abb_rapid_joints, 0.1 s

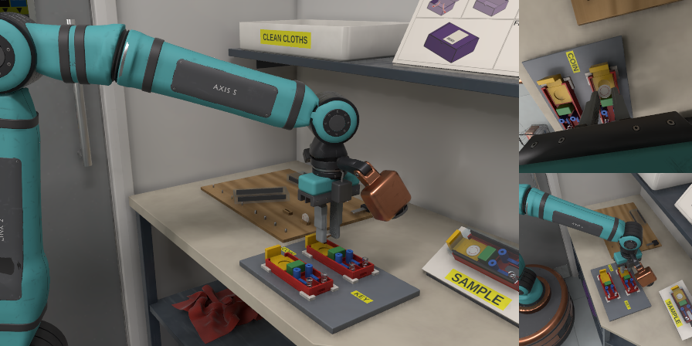R joints 29 1 107 0 72 63, 579 -286 61, 0 0 -100, 100 -3 0, 22. Camera -48 -973 482, 54 78 -31, 82 -57 -2
MoveAbsJ [29.0,0.9,107.2,0.2,71.8,62.5], vmax, fine, tool0;
g_MoveTo 22.3;

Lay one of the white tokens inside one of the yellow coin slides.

MoveAbsJ [29.0,1.0,107.7,0.2,71.1,62.5], vmax, fine, tool0;
g_MoveTo 21.0;
